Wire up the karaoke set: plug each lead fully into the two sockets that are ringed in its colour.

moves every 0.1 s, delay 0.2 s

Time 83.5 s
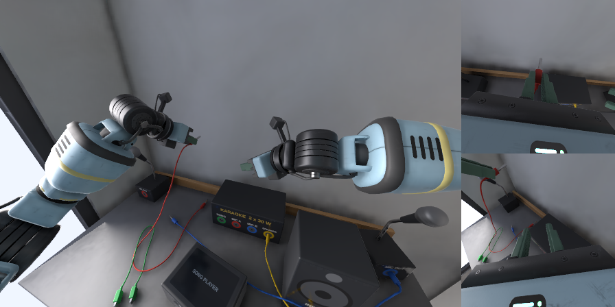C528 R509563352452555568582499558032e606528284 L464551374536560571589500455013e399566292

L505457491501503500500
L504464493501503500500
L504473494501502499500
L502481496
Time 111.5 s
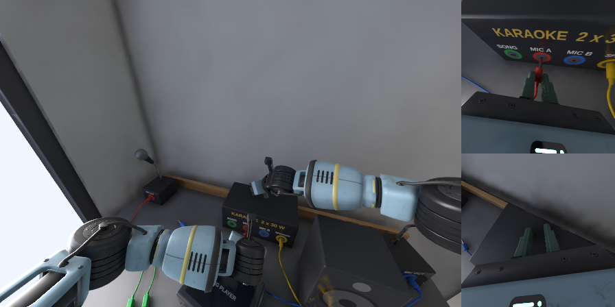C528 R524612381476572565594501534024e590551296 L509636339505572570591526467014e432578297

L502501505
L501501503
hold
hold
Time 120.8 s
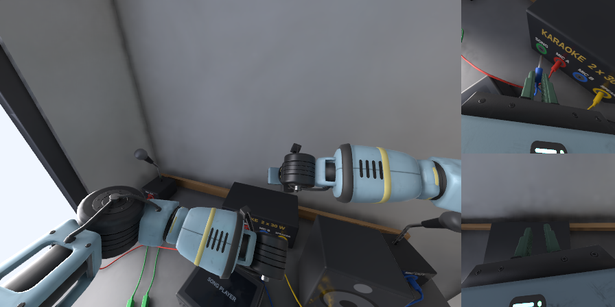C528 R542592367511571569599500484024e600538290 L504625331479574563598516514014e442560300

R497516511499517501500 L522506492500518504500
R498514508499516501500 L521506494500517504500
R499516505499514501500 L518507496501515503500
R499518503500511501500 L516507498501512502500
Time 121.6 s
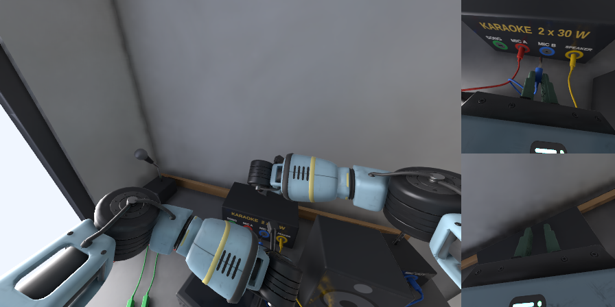C528 R540608375538574556583500444024e578548299 L521630326502573568592526470014e449560299

hold
hold
R500501500
R500504500
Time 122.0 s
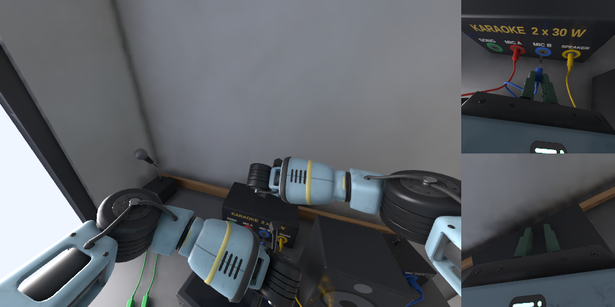C528 R540610375538574555582500443024e577550299 L522631327504573568591526467014e450560299

R500508500
R499510500
R499509500
R500509500
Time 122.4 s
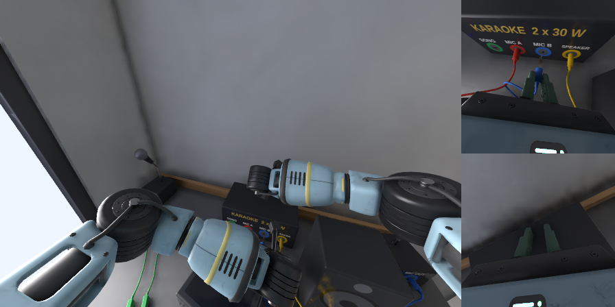C528 R540612375538574555582500443024e577551299 L522631327504573568591526467014e450560299

R500511500
hold
L500501501
hold
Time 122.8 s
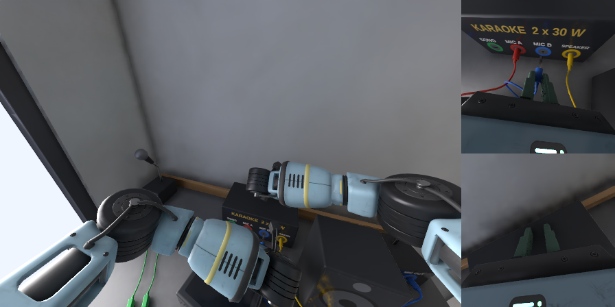C528 R540613376538573556582501443024e577552300 L522631327504573568591526467014e450561300

hold
R500512500 L502503505
R500513500 L503507509
R500515500 L503508509
L503506508
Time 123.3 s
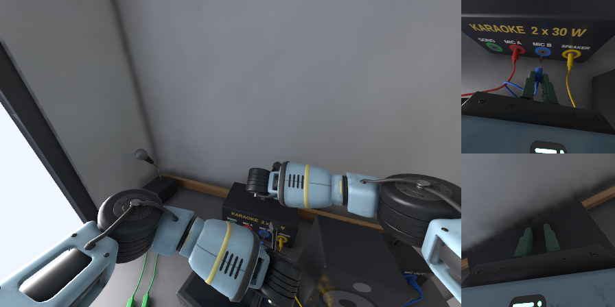C528 R540613376539573557582500443024e577552300 L522632328503573568591526467014e450561299

L502505508
L502506508
L501506506
L501504505
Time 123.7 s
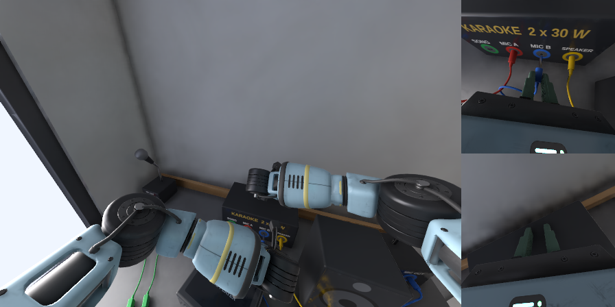C528 R540613376539572557582501443024e577552300 L523635331503573568591526467014e451563299

L501503505
L502502506e503497500
L502501506
L502500508
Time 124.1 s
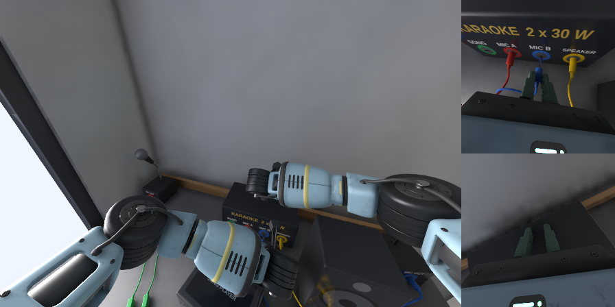C528 R540613376539572557582500443024e577552300 L524636333503573568591526467014e452564299

L502501506
hold
hold
hold
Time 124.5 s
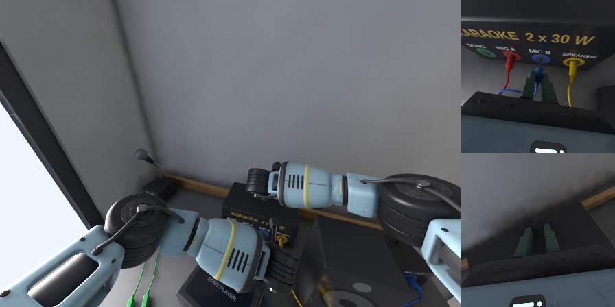C528 R540613376539572557582500443024e577552300 L524636334503573568591526468014e453563299

hold
L501501502
L501502502
hold
L501502502
hold
R500516500
L502502505
L504502511
L505501515
L506501518
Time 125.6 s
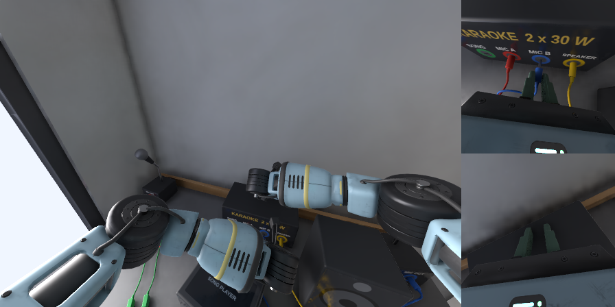C528 R540613376539572557582501443024e577552300 L525636335503573568591526468014e453563299

L507501519
L507501520
R499517500 L508501522
R499518500
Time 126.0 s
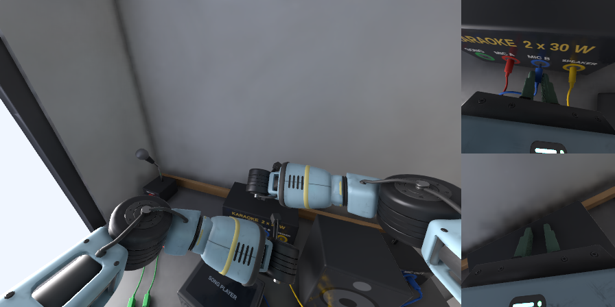C528 R540613376539572557582501443024e577552301 L526636338502574567591527468014e455564299

hold
R500518500
hold
hold
hold
